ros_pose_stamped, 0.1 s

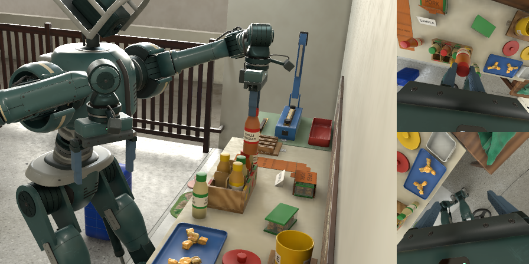R 359 -311 259, -1 -1 -100, -35 -94 1, 110. L 468 174 303, 1 1 -100, 27 -96 -1, 27. Base. Camera 1011 -1000 703, -49 80 -35, 84 54 5
right_pose: {position: {x: 0.3586, y: -0.3113, z: 0.2591}, orientation: {x: 0.984, y: -0.177, z: -0.002, w: 0.004}}
right_gripper: {position: 0.1100}
left_pose: {position: {x: 0.4683, y: 0.1742, z: 0.3032}, orientation: {x: -0.990, y: -0.139, z: -0.004, w: 0.003}}
left_gripper: {position: 0.0274}
base: {forward: 0.0000, left: 0.0000, turn_left: 0.000}

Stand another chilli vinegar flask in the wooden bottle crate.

right_pose: {position: {x: 0.3586, y: -0.3112, z: 0.2594}, orientation: {x: 0.984, y: -0.177, z: -0.002, w: 0.004}}
left_pose: {position: {x: 0.4224, y: 0.1463, z: 0.2992}, orientation: {x: -0.991, y: -0.134, z: 0.000, w: 0.001}}
left_gripper: {position: 0.0226}
